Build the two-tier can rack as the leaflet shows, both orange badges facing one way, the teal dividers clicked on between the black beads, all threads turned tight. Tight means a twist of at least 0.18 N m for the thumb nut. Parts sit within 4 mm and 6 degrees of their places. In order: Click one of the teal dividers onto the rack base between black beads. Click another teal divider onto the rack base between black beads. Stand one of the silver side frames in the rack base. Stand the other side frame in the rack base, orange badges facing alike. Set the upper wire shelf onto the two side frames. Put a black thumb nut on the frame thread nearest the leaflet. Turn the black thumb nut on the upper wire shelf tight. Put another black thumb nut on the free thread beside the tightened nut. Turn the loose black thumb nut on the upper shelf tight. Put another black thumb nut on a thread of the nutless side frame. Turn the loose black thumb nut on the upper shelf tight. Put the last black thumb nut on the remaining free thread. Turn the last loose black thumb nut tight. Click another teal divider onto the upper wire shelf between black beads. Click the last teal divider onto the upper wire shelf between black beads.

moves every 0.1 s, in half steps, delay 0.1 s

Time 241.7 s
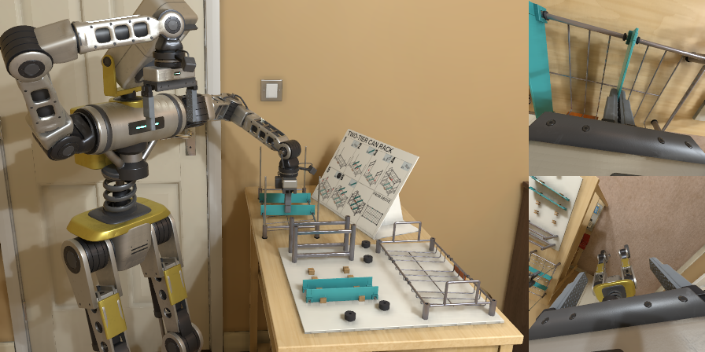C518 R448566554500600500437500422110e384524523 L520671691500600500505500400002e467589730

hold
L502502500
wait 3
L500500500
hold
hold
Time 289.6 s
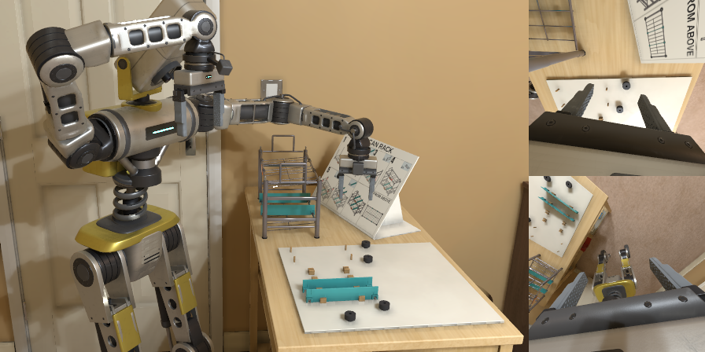C518 R465566542500600500444500417110e404524506 L572646649499600498599501490079e513585691

L533584465500474498500
L523562476501482498500
L515538486501488498500
L507516494
hold
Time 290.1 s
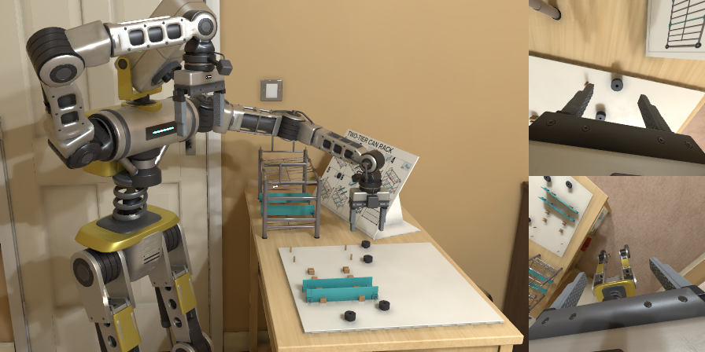C518 R465566542500600500444500417110e404524506 L579666640500600499599500511079e520593677

hold
L500500500
hold
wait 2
Le502488501
Le506480499
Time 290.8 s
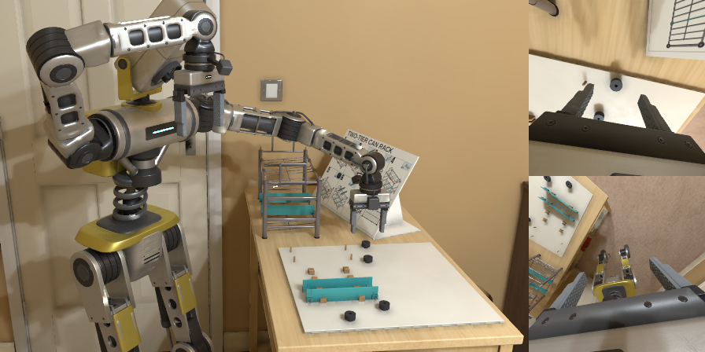C518 R465566542500600500444500417110e404524506 L580667640501600499599500512079e520594677

Le507474496
Le507470494
Le508474492
Le506476492
Le504474493
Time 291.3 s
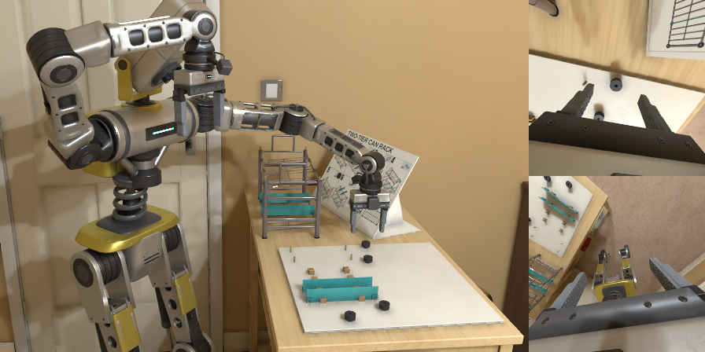C518 R465566542500600500444500417110e404524506 L580667640501600499599500512079e521587676

Le506474490
Le507476488
Le505476488
Le507474486
Re500498498 Le506476484
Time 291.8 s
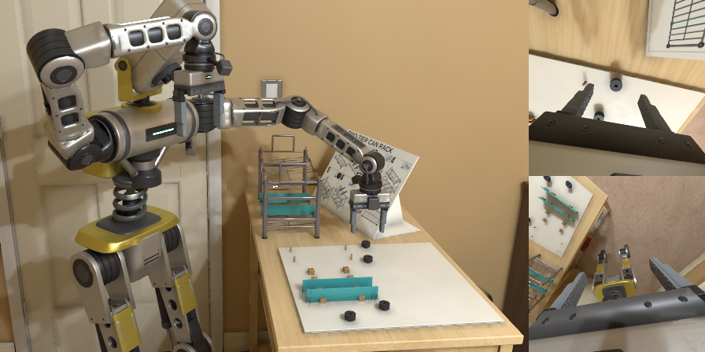C518 R465566542500600500444500417110e404524506 L580667640501600499599500512079e523580673

Le504478483
Le502478485
hold
hold
hold
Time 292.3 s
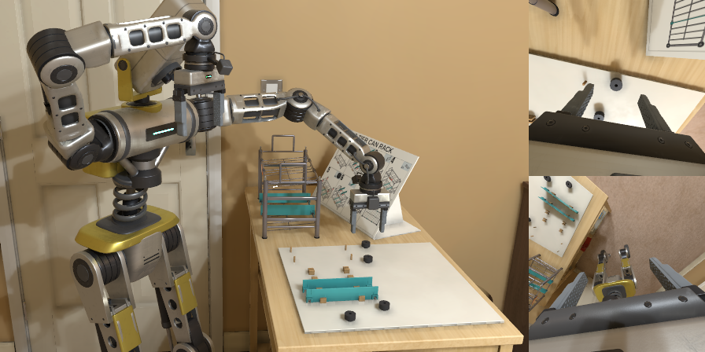C518 R465566542500600500444500417110e404524506 L580667640501600499599499512079e524575669

hold
L500516500500500500467
L498532500502500501500e504524491
Re498500500 L498542500e502536493
L498546500e499538496
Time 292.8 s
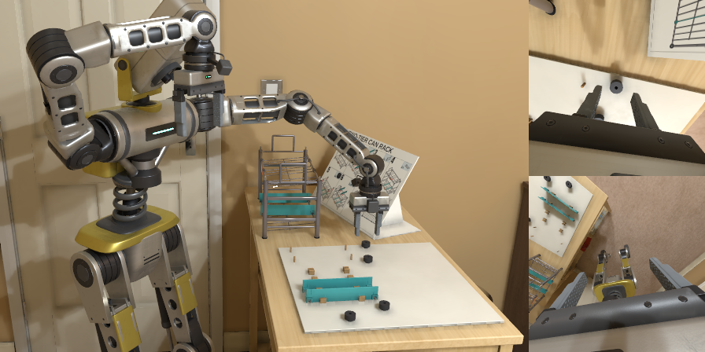C518 R465566542500600500444500417110e404524506 L579670640500600499599500512046e525577668

L498538500e501534496
L500526500
L500512500
L500504498
hold
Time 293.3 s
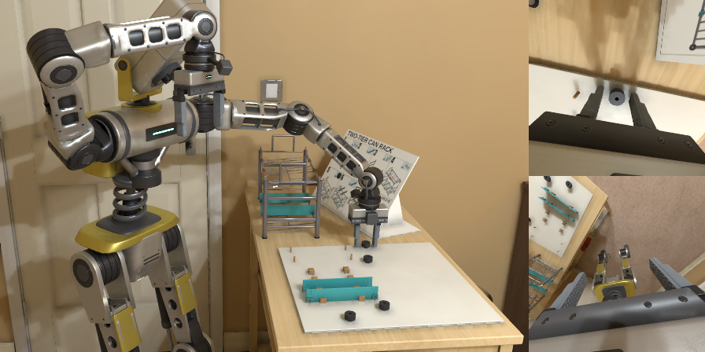C518 R465566542500600500444500417110e404524506 L579679640500600500599500512046e525585667

hold
L500500502500500500460
L500500502500500500460
L500500500500500500460
L500500500500500500490
